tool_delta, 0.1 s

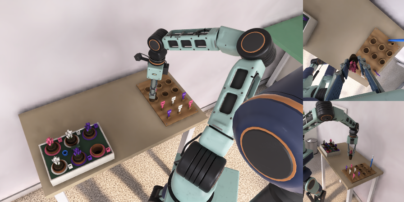R 70 861 770, 0 100 1, 16 -1 99, 33. Base. Camera 1018, 6 77 64, 100 -7 0

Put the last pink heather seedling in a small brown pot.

R530454495500500487499 B500500500
